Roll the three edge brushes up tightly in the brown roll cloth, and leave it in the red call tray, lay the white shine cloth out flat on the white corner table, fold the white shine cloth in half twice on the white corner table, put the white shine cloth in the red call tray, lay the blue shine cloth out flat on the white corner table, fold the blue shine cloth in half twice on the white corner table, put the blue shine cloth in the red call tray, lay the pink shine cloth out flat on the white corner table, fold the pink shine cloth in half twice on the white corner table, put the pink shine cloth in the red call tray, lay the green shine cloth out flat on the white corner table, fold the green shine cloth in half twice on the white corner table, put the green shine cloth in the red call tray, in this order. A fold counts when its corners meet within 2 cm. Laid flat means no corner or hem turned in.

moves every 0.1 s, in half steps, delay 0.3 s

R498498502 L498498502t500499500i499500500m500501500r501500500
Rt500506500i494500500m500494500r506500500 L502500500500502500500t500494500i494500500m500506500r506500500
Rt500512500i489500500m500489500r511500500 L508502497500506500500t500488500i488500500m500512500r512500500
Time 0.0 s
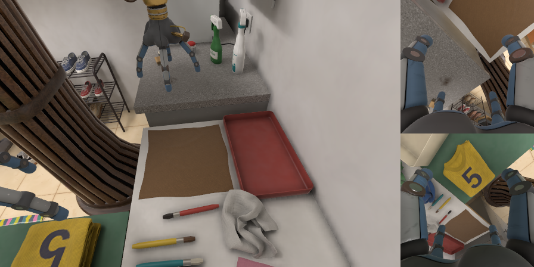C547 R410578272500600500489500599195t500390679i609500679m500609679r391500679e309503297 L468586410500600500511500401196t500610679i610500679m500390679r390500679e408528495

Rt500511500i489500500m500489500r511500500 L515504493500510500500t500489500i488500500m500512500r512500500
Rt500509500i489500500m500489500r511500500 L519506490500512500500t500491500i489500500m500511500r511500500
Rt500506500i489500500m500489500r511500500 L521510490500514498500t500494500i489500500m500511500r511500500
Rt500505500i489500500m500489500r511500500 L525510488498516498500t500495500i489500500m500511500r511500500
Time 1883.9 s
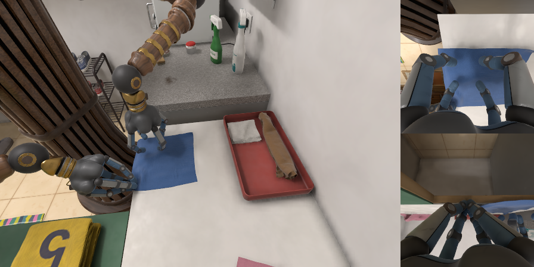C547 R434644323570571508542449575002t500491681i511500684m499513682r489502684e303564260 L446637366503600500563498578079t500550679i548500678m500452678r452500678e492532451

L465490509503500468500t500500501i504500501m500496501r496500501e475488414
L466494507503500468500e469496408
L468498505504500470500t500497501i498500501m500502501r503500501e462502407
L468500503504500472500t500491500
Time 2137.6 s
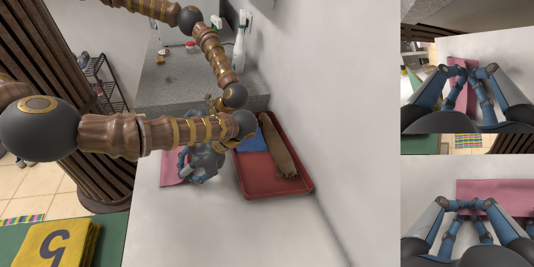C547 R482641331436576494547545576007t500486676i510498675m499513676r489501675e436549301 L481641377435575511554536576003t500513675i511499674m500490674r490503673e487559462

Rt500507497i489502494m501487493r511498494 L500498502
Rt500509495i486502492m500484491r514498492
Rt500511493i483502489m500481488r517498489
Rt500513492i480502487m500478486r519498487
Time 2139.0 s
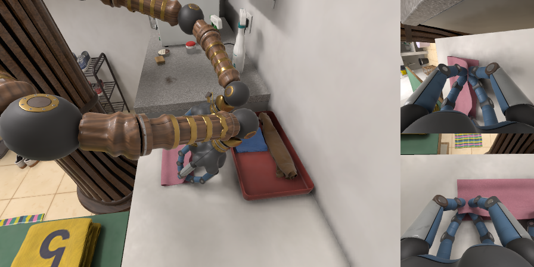C547 R482640331436577494547546576023t500478679i521500679m500521679r479500679e436547300 L482640378435575511555536576010t500516677i514500675m500486676r486501676e488558463

R502498502e511498517 L502500502i501500500
R504500502 L504500502500500498500r501501500
R508498501 L506498502
R510498503500500498500 L508498501500500498500r501500499
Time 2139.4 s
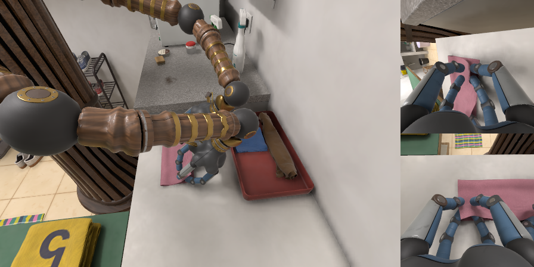C547 R483640331436577494547545576025t500478679i522500679m500522679r478500679e437545301 L482640378435575511555536576025t500522679i522500679m500478679r477500680e488557463

R512498503502498496500 L510498503500500496500
R514498503502498494500 L512498503500500496500
R514498501500500494500 L512498503500500494500
R514498501500500496500 L512498501502500494500
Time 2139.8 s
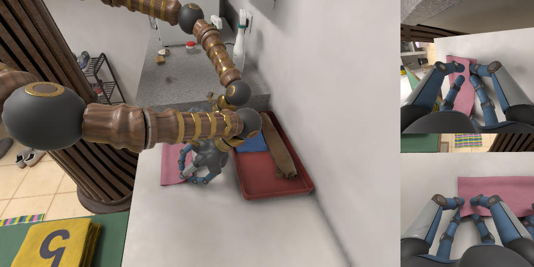C547 R485640332437577494547544576025t500478679i522500679m500522679r478500679e439545303 L484640378436576511555535576025t500522679i522500679m500478679r478500679e488557462

R514498503500500494500 L512498503502500494500
R514498505500500494500 L512498503500500494500
R512498503502500494500 L510498501500500494500
R510498501501500492500 L508498501501500492500
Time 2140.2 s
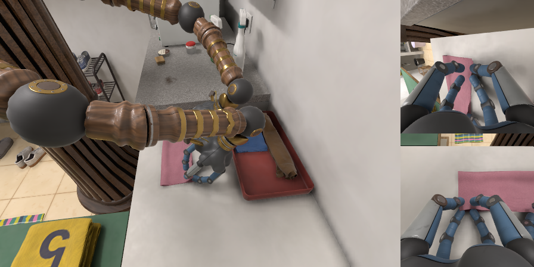C547 R489640332440580494549543576025t500478679i522500679m500522679r478500679e439545305 L488640378439579512557532576025t500522679i522500679m500478679r479500679e488556462

R506498500499500492500 L504498502501500492500
R502496502501500492500i501500500m500501500r499500500 L502496502499500492500t500501500i501500500r499500500
R500494502501500490500 L500494502499500492500
R498488500501500490500 L500488500501500490500
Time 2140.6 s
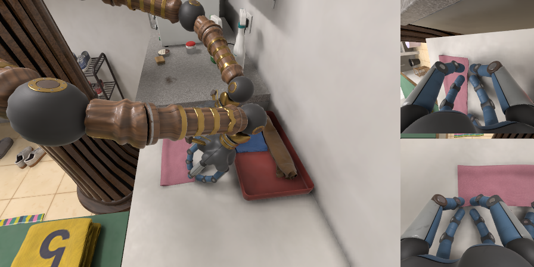C547 R492640332444583494551540576025t500478679i522500679m500522679r478500679e439544304 L490640379444582512558529576025t500522679i522500679m500478679r479500679e489554463

R498482500501500486500e490478475 L498480500501500486500e508474501
R498476500501500484500 L498474500501500484500
R496468498503500484500 L496472502503500482500
R496468500503500484500 L496470502503500484500
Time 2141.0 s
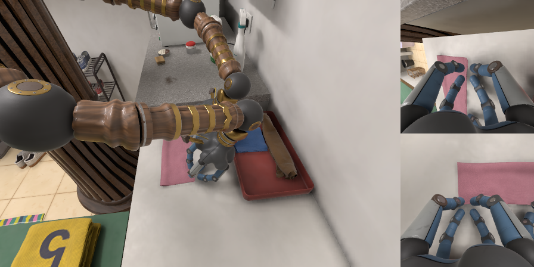C547 R493638333451587495554535577026t500478679i523500679m500523679r477500679e437540298 L491638379450586512560524576026t500523679i523500679m500478679r478500679e490550465

R496470500503500484500 L496470500501500484500
R496474502503500486500 L498472500501500486500
R498476500503502488500 L498478502501500490500
R498482500501502492500 L498482500501500492500
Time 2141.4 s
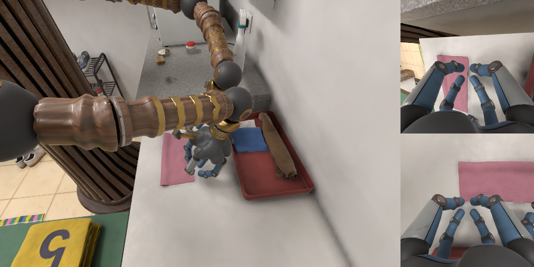C547 R493632333463593496557527577026t500478679i523500679m500523679r477500679e431534289 L491632379462592513563515576026t500523679i523500679m500478679r478500679e492543468

Le502488494
Re507496507
hold
hold
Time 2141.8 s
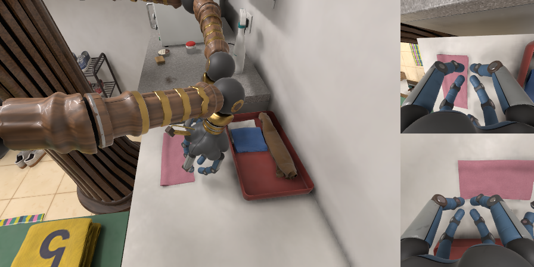C547 R493629333469595497560522577026t500478679i523500679m500523679r477500679e428532284 L491628379468594514564510577026t500523679i523500679m500478679r478500679e493539469

hold
hold
Le498514496
Le494534500
Le492544499
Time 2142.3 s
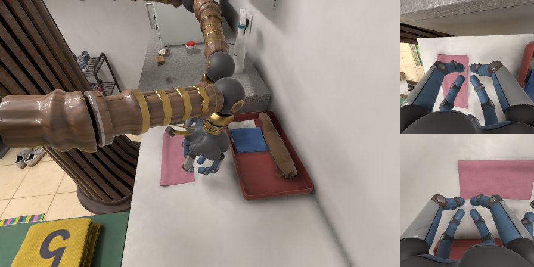C547 R493629332468595497560522577026t500478679i523500679m500523679r477500679e428530285 L491628379468594514564510577026t500523679i523500679m500478679r478500679e493539469

Le490548499
Le488550499
Le490538497
hold
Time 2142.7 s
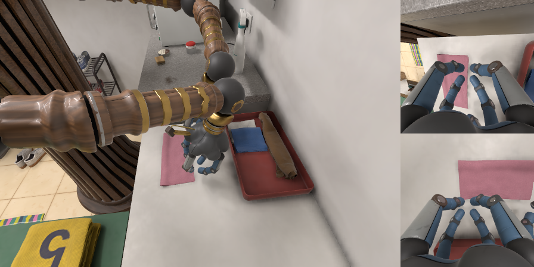C547 R493629332468595497560522577026t500478679i523500679m500523679r477500679e428530285 L491628378468594514564510577026t500523679i523500679m500478679r478500679e491547470

hold
L498498502
hold
hold
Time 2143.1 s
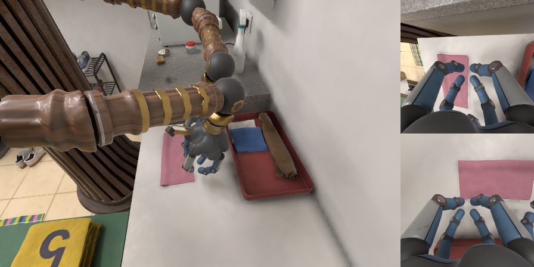C547 R493629332468595497560522577026t500478679i523500679m500523679r477500679e428530285 L491628379468594514564510577026t500523679i523500679m500478679r478500679e490552470

R496498502500500496500t500496500i503500500m500503500r497500500 L488498503500500496500t500503500i503500500m500497500r497500500
R494498502502500494500t500491500i508500500m500508500r492500500 L478500504498502494500t500504500i504500500m500496500r495500500
R492498503502500494500t500486500i514500500m500514500r486500500 L470502504497504492500r496500500
R490500503499500492500t500485500i515500500m500515500r485500500 L466502505497502492500
R488502505499500492500t500490500 L460502505497502490500
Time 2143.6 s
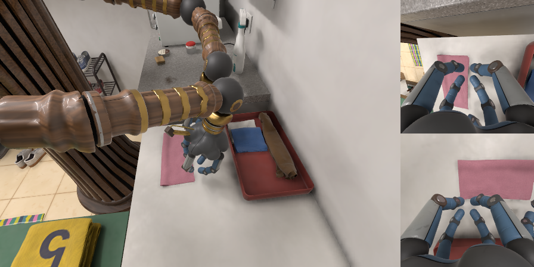C547 R493629333471596497560521577032t500474679i526500679m500526679r474500679e427530283 L489628379470594514564509576030t500525679i525500679m500476679r476500678e490552472

R488502505501500492500 L456502507497504488500
R488502503501500490500 L452504508497504488500e501498508
R488502505501500490500 L450504506497504488500
R486502505501500490500 L450502504497506488500
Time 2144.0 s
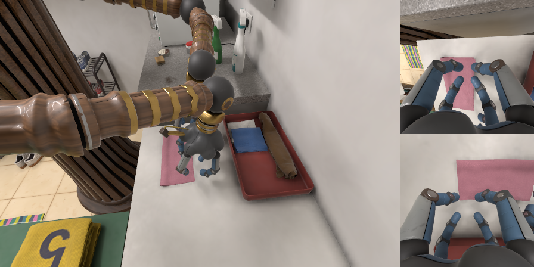C547 R491630333476597497561517577061t500460679i540500679m500540679r460500679e424530280 L481629380478597512567506574033t500527679i527500679m500474679r473500679e489553475

R486502505501500490500 L452502504497506488500
R486502505501500490500 L452502504497504486500
R487502507501500490500 L454500504497504486500t500502500i502500500m500497500r498500500
R487502509501500492500 L454500502497506486500t500506500i506500500m500493500r494500500
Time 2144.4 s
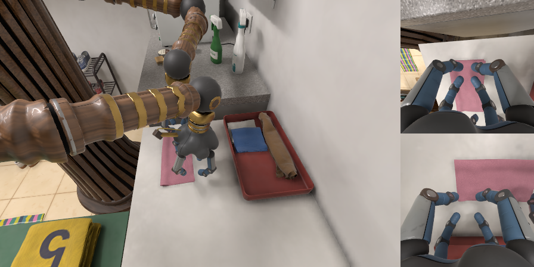C547 R489631334484599498562512578062t500459679i541500679m500540679r460500679e420530276 L471630381488599511570500572033t500527679i527500679m500474679r473500679e490552476

R487502507502500494500t500497500i503500500m500503500r497500500 L456500500497506486500e503494486
R487502507502500494500t500492500i508500500m500508500r492500500 L454500500495506484500m500496500
R487502509502500494500t500487500i514500500m500514500r486500500 L454500500495506482500
R485502511500500494500t500484500i517500500m500517500r483500500e496498496 L452500498495506482500
